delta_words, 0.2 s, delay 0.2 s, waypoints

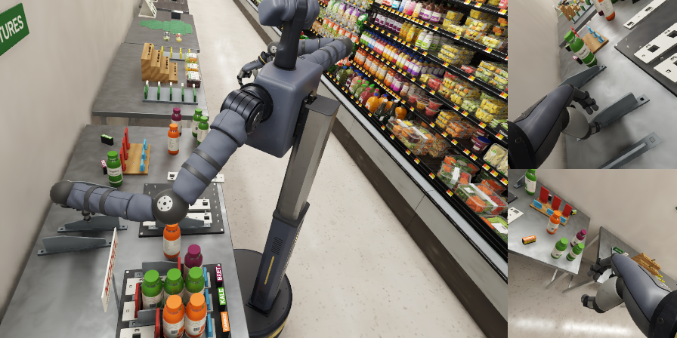R 63 605 1542, 0 100 2, -100 0 3, 38, tips 15 20 124, 24 74 126, 6 73 125, -10 40 66, -22 39 60. L -436 848 772, 0 100 0, 20 0 -98, 20, tips 15 -30 125, 24 -65 125, 6 -65 126, -10 -40 66, -22 -39 60. Base. Camera 921, 9 59 80, 99 -16 0

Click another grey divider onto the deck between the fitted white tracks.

R right 0 tipaway 0t500500500i500500500m500500500r500500501l500500500 L left 1 down 21 tipaway 0 close 15t500492500i500507500m500509500r500500499l501500499 B500500500
